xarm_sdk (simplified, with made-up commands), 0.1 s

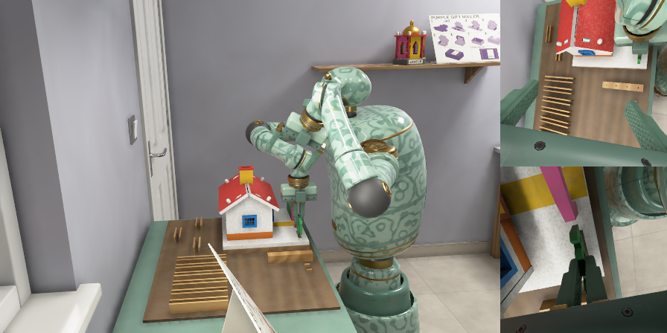R 302 88 893, 0 -1 -100, -100 1 0, 7. L 358 238 1151, 40 -41 -82, -87 12 -48, 110. Base. Camera 566 1457 1479, -8 -96 -28, -100 9 -3
right.set_servo_cartesian([302.2, 88.1, 893.1, 179.8, -0.3, -90.8])
right.set_gripper_position(57)
left.set_servo_cartesian([358.3, 238.5, 1151.0, -149.8, -17.8, -107.9])
left.set_gripper_position(850)
base.move(0.0, 0.0, 0.0)

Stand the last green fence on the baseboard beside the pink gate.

right.set_servo_cartesian([300.9, 85.7, 880.9, 180.5, 0.3, -90.9])
left.set_servo_cartesian([358.4, 238.2, 1151.0, -149.8, -17.8, -107.9])
base.move(0.1, -0.1, 0.0)
